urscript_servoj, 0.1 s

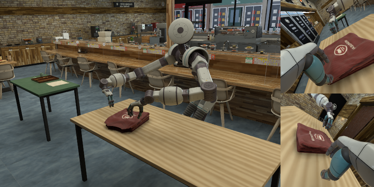R joints 86 24 -58 54 110 -76 -82, 843 -66 105, -4 29 -96, -10 95 29, 60, tips 22 17 153, 30 98 154, 6 98 154. L joints 58 69 -44 103 92 -41 -28, 694 345 136, 13 -15 -98, -69 70 -19, 48, tips 21 -24 153, 30 -92 155, 5 -92 155. Torso joints 450. Base. Camera 1091 2137 909, -23 -92 -30, -97 25 -4
servoj([1.4972, 0.4191, -1.0099, 0.9376, 1.9284, -1.3200, -1.4245]) # right
rq_move(126) # right
set_thumb([0.022, 0.017, 0.153]) # right
set_index([0.030, 0.098, 0.154]) # right
set_middle([0.006, 0.098, 0.154]) # right
servoj([1.0200, 1.1956, -0.7634, 1.8062, 1.5977, -0.7098, -0.4947]) # left
rq_move(153) # left
set_thumb([0.021, -0.024, 0.153]) # left
set_index([0.030, -0.092, 0.155]) # left
set_middle([0.005, -0.092, 0.155]) # left
set_torso([0.450])
set_base([0.000, 0.000, 0.0000])

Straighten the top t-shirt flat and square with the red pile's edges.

servoj([1.4825, 0.4451, -1.0067, 0.9875, 1.9136, -1.2752, -1.3795]) # right
rq_move(125) # right
set_middle([0.006, 0.099, 0.155]) # right
servoj([1.1021, 1.1252, -0.7951, 1.7841, 1.4965, -0.8166, -0.4066]) # left
set_middle([0.005, -0.093, 0.155]) # left
set_base([0.000, 0.000, 0.0001])
